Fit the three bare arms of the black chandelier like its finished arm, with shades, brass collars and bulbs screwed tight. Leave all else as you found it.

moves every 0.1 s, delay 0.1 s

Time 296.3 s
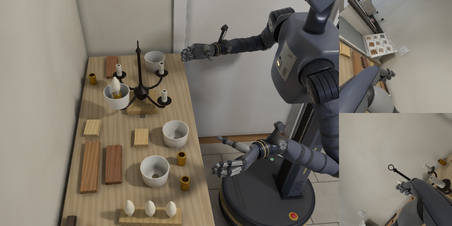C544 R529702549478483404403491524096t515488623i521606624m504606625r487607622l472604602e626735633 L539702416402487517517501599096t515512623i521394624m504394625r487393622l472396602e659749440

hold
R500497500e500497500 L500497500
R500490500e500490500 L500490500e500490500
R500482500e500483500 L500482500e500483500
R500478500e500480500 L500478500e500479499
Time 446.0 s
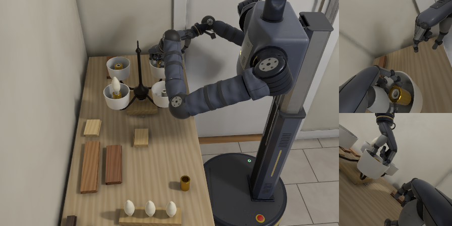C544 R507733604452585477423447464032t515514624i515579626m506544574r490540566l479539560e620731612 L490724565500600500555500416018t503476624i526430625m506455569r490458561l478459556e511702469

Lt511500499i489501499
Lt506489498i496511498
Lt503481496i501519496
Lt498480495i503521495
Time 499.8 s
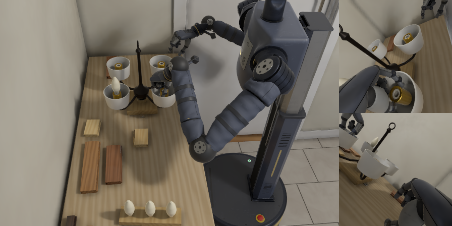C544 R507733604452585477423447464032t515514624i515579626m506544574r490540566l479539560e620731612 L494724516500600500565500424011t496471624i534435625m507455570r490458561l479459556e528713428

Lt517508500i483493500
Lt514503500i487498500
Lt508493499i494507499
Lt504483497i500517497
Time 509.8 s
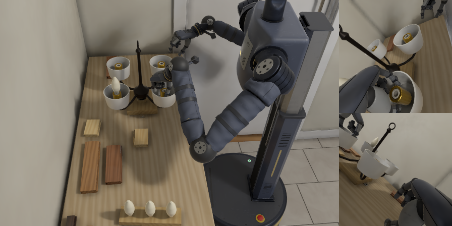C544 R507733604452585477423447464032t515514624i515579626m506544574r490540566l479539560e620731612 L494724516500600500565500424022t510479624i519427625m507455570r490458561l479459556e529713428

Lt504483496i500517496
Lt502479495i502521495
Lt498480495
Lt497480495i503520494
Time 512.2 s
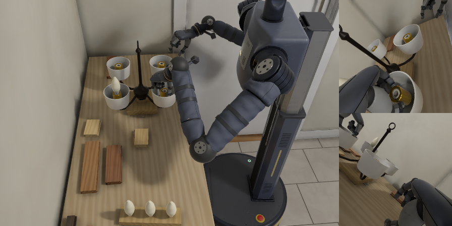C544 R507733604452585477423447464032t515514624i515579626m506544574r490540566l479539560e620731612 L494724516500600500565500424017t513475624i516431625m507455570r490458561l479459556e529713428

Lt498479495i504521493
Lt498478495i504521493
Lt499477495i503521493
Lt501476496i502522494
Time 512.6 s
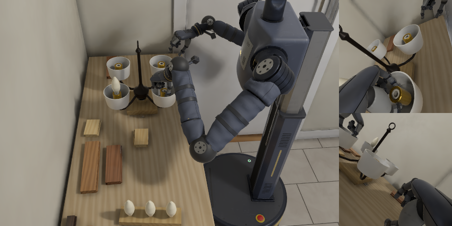C544 R507733604452585477423447464032t515514624i515579626m506544574r490540566l479539560e620731612 L494724516500600500565500424015t506474624i522433625m507455570r490458561l479459556e529713428

Lt503476496
Lt505476496i497522493
Lt497497500i503503499
Lt496500500i504501499
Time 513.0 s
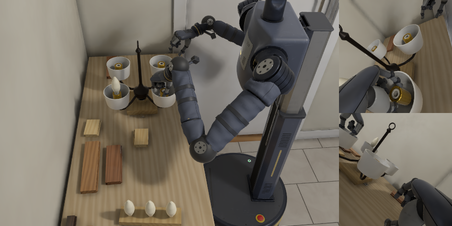C544 R507733604452585477423447464032t515514624i515579626m506544574r490540566l479539560e620731612 L494724516500600500565500424007t498469624i530437625m507455570r490458561l479459556e529713428

Lt497502500i504499500
L500501500t500504500i500497500
Lt507507500i493493500
Lt514509500i486491500
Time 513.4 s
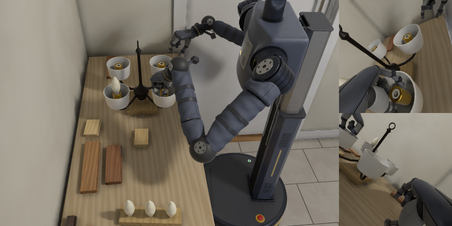C544 R507733604452585477423447464032t515514624i515579626m506544574r490540566l479539560e620731612 L494724516500600500565500424011t496471624i533435625m507455570r490458561l479459556e529713428

Lt517508500i484493500
Lt512502500i488499500
Lt507491498i495509498
Lt503482496i500518496
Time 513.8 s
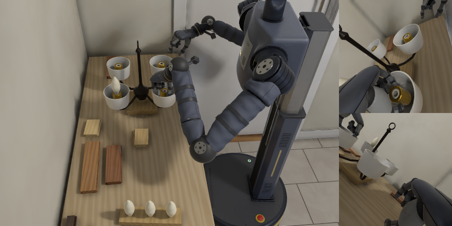C544 R507733604452585477423447464032t515514624i515579626m506544574r490540566l479539560e620731612 L494724516500600500565500424022t513478624i516429625m507455570r490458561l479459556e529713428

Lt502479495i502520495
Lt498481496i503520495
Lt498480495i504520494
Lt497480495
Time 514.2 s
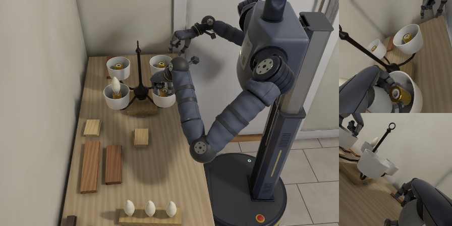C544 R507733604452585477423447464032t515514624i515579626m506544574r490540566l479539560e620731612 L494724516500600500565500424017t512475624i516432625m507455570r490458561l479459556e529713428

Lt498478495i504521494
Lt499477495i504521493
Lt500476496i503521494
Lt502476496i501522494
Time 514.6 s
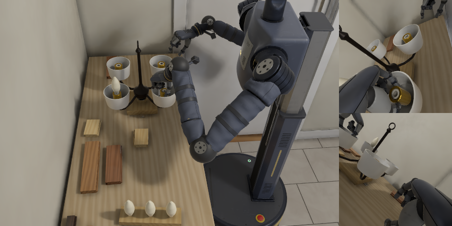C544 R507733604452585477423447464032t515514624i515579626m506544574r490540566l479539560e620731612 L494724516500600500565500424013t504472624i524434625m507455570r490458561l479459556e529713428

Lt504476497i498522494
hold
Lt497499500i504501499
Lt496502500i505498500
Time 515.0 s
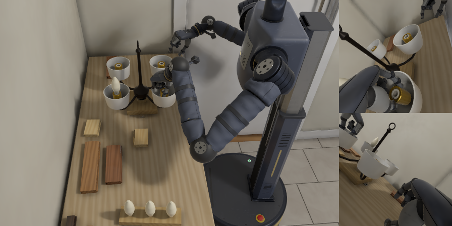C544 R507733604452585477423447464032t515514624i515579626m506544574r490540566l479539560e620731612 L494724516500600500565500424007t497468624i531438626m507455570r490458561l479459556e529713428

Lt497503500i503497500
Lt504506500i497494500
Lt512509500i489492500
Lt517509500i484492500
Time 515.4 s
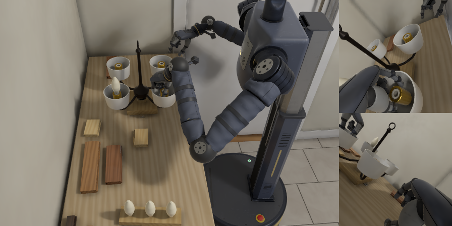C544 R507733604452585477423447464032t515514624i515579626m506544574r490540566l479539560e620731612 L494724516500600500565500424016t500474625i529432625m507455570r490458561l479459556e529713428

Lt515505499i486496499
Lt509496499i492505499
Lt504485497i498515497
Lt502479495i501520495
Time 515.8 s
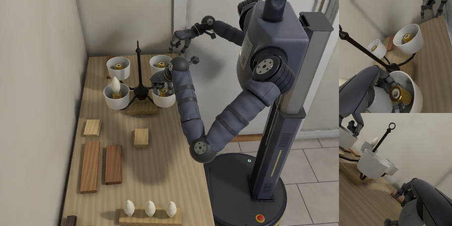C544 R507733604452585477423447464032t515514624i515579626m506544574r490540566l479539560e620731612 L494724516500600500565500424018t514476624i515431625m507455570r490458561l479459556e529713428

Lt498480495i503520495
Lt497480495
Lt497480495i505520494
Lt498479495i504521494
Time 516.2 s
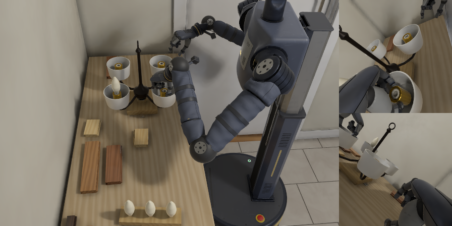C544 R507733604452585477423447464032t515514624i515579626m506544574r490540566l479539560e620731612 L494724516500600500565500424017t510475624i517432625m507455570r490458561l479459556e529713428

Lt499478495i504521493
Lt501477495
Lt502476496i501521494
Lt504476497i499521494
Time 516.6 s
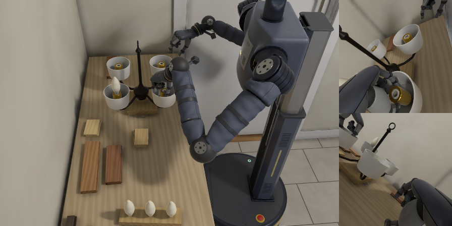C544 R507733604452585477423447464032t515514624i515579626m506544574r490540566l479539560e620731612 L494724516500600500565500424012t503472624i525434625m507455570r490458561l479459556e529713428

Li497521494
Lt497497500i504503500
Lt496501500i505500500
Lt496502500i505499500
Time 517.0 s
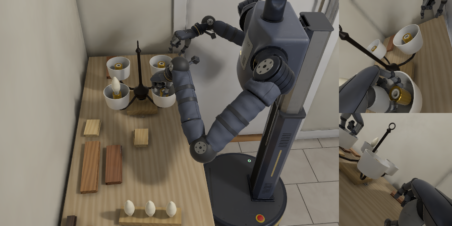C544 R507733604452585477423447464032t515514624i515579626m506544574r490540566l479539560e620731612 L494724516500600500565500424008t497470624i532437626m507455570r490458561l479459556e529713428

Lt501504500i500496500
Lt508508500i492492500
Lt515509500i485491500
Lt517507499i484493499
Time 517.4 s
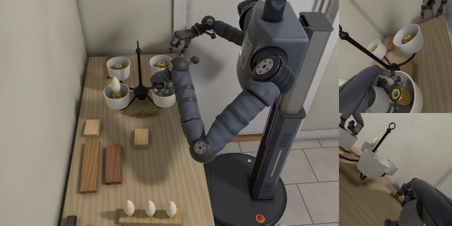C544 R507733604452585477423447464032t515514624i515579626m506544574r490540566l479539560e620731612 L494724516500600500565500424019t504476625i526430626m507455570r490458561l479459556e529713428

Lt511500499i489501499
Lt506489498i496512498
Lt503481496i501520496
Lt498479495i503521494
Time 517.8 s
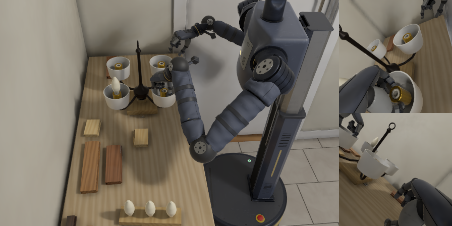C544 R507733604452585477423447464032t515514624i515579626m506544574r490540566l479539560e620731612 L494724516500600500565500424018t514476624i515431625m507455570r490458561l479459556e529713428

hold
Lt498480495i504520494
Lt498479495i504521494
Lt498478495i504521494
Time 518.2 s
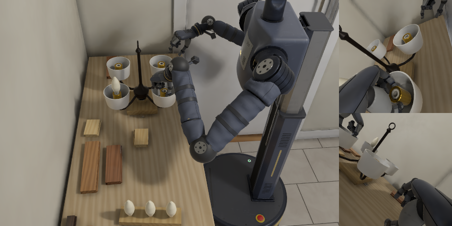C544 R507733604452585477423447464032t515514624i515579626m506544574r490540566l479539560e620731612 L494724516500600500565500424017t510475624i518431625m507455570r490458561l479459556e529713428

Lt499477495i503522493
Lt500476495i502522493
Lt502475496i500522493
Li498522494
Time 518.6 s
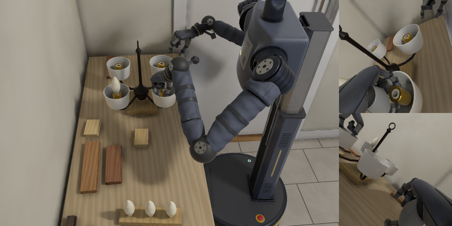C544 R507733604452585477423447464032t515514624i515579626m506544574r490540566l479539560e620731612 L494724516500600500565500424011t501471624i527435625m507455570r490458561l479459556e529713428

Lt496496500i504504500
Lt495499500i504502500
Lt494500500i504499500
L499501500t498502500i501497500
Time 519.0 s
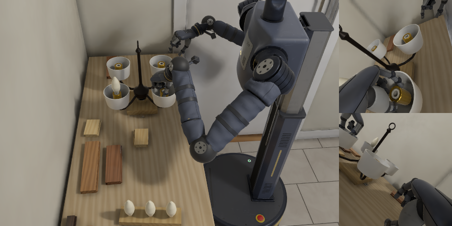C544 R507733604452585477423447464032t515514624i515579626m506544574r490540566l479539560e620731612 L494724516500600500565500424009t495470624i533437626m507455570r490458561l479459556e529713428

Lt505506500i495493500
Lt513509500i487491500
Lt518508500i484492500
Lt514503499i487498499
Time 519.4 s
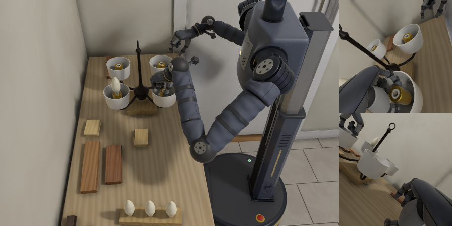C544 R507733604452585477423447464032t515514624i515579626m506544574r490540566l479539560e620731612 L494724516500600500565500424021t507478625i522428626m507455570r490458561l479459556e529713428

Lt508493498i494507498
Lt503484496i499517496
Lt503479495i502520495
Lt498480495i503520495
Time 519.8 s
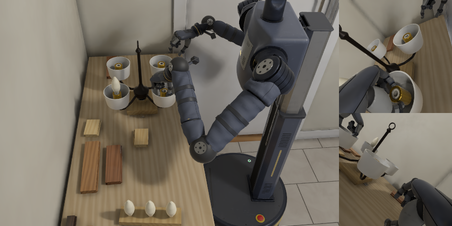C544 R507733604452585477423447464032t515514624i515579626m506544574r490540566l479539560e620731612 L494725516500600500565500424017t514475624i515432625m507455570r490458561l479459556e529713428

hold
Lt497480495i504520494
Lt497478495i505521494
Lt497477495
Lt496476495i503522493
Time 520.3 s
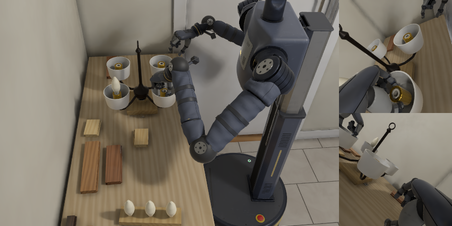C544 R507733604452585477423447464032t515514624i515579626m506544574r490540566l479539560e620731612 L494724516500600500566500424016t512475624i521432625m507455570r490458561l479459556e529713428

Lt497475495i501522493
Lt497475495i500523493
Lt499475495i497522493
Lt501482497i498515496
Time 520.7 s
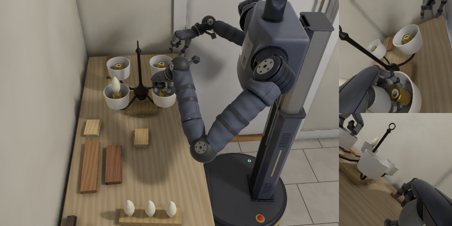C544 R507733604452585477423447464032t515514624i515579626m506544574r490540566l479539560e620731612 L495724516500600500565500424010t506473626i529439625m507455570r490458561l479459556e529713428

Lt495491498i501504499
Lt489498498i505496500
Lt489499498i503494501
Lt498503499i498491501
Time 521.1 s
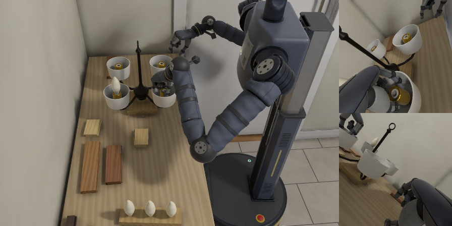C544 R507733604452585477423447464032t515514624i515579626m506544574r490540566l479539560e620731612 L494724516500600500565500424010t497471624i534438625m507455570r490458561l479459556e529713428

Lt510508500i489490501
Lt517508500i484492500
Lt499500500i501500500
Lt500499500i500500501m500501502r500500501
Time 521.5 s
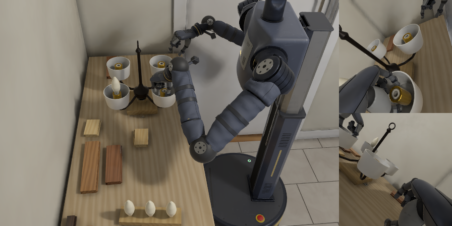C544 R507733604452585477423447464032t515514624i515579626m506544574r490540566l479539560e620731612 L494724516500600500565500424022t508478625i522428626m507455570r490458561l479459556e529713428

Lt506502500i493498500m499501504r500500502l500501503
Lt511503500m499501504l500502503
Lr500500502
L500497500t503504500i498497500m500500501
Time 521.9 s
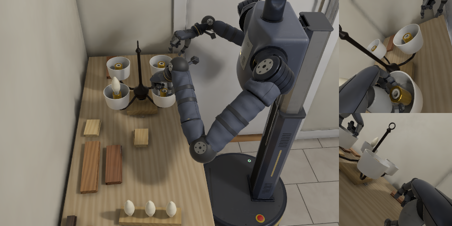C544 R507733604452585477423447464032t515514624i515579626m506544574r490540566l479539560e620731612 L494724516500600500565500424023t514479625i516426626m506456574r490458563l478461559e529713428

L500490500t501505500i500495500r500501501
L500481500i500496500r500501501
L500471498
L497468493500500501500r500501501
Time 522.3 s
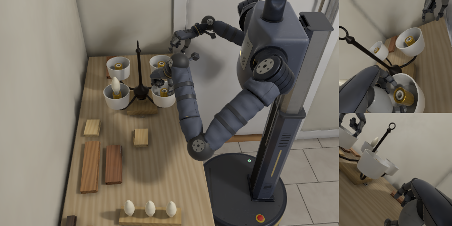C544 R507733604452585477423447464032t515514624i515579626m506544574r490540566l479539560e620731612 L494716515500600500565500424030t515484625i515422626m506456574r490459565l478461559e525709429

L490476480500498506500
L483488466500496510500r500501501
L479497456501496512500
L477502453501496513500
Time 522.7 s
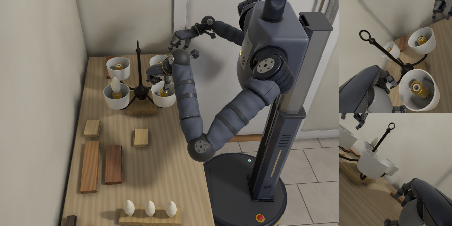C544 R507733604452585477423447464032t515514624i515579626m506544574r490540566l479539560e620731612 L487710502487599501568509427030t515484625i515422626m506456574r490460566l478461559e530705418

L477504452500495514500
L477504453500495514500
L478504453501496514500
L480504451501495514500
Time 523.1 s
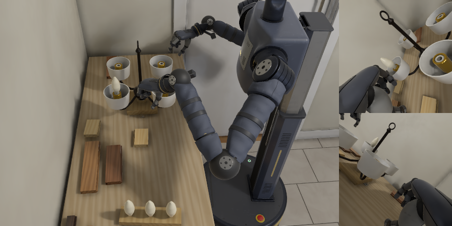C544 R507733604452585477423447464032t515514624i515579626m506544574r490540566l479539560e620731612 L476711481466594500569524432030t515484625i515422626m506456574r490460566l478461559e548703402

L482504450501495514500
L484504450501495513500
L486504449501495508500
L488503449501496502500
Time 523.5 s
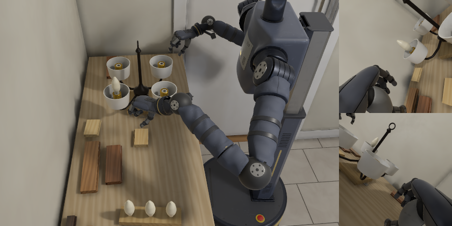C544 R507733604452585477423447464032t515514624i515579626m506544574r490540566l479539560e620731612 L469713458451587498569537438030t515484625i515422626m506456574r490460566l478461559e566693390

L489503448501497494500
L491502446501497488500
L493501446501496486500
L496502446501496486500
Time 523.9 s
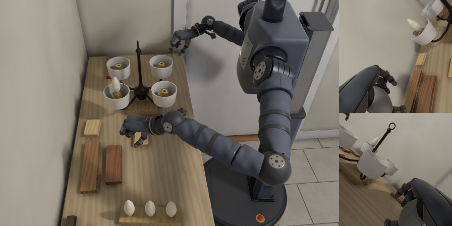C544 R507733604452585477423447464032t515514624i515579626m506544574r490540566l479539560e620731612 L465714435464593497576528442030t515484625i515422626m506456574r490460566l478461559e571679385

L499503447502497486500
L500502447502497486500
L500503448501496485500
L500506451501496485500
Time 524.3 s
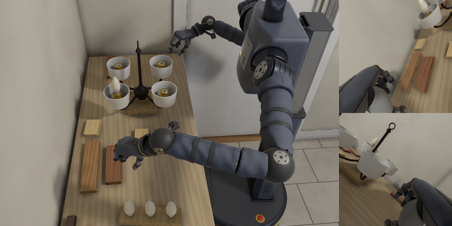C544 R507733604452585477423447464032t515514624i515579626m506544574r490540566l479539560e620731612 L466715411485599498584512447030t515484625i515422626m506456574r490460566l478461559e570678384

L500511458501497487500
L500516466501497489500
L501523474500497494500
L501527481
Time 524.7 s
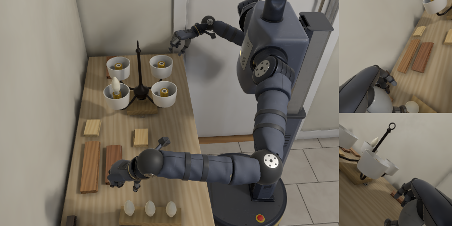C544 R506733604452585477423447464032t515514624i515579626m506544574r490540566l479539560e620731612 L467722395500600500587500451030t515484625i515422626m506456574r490460566l478461559e565682387

L501523490500498500500
L500516497
L500508500
L500502500499500500500
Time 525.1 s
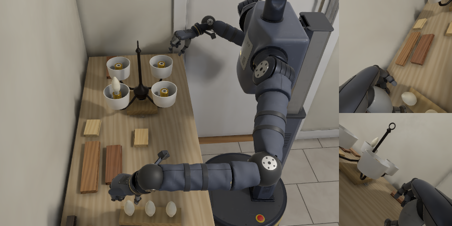C544 R507733604452585477423447464032t515514624i515579626m506544574r490540566l479539560e620731612 L467730393500600501588500452030t515484625i515422626m506456574r490460566l478461559e565684387

hold
hold
L500505501t500498500i500502500
L499511501t500493499i500507499m500500499r500500499
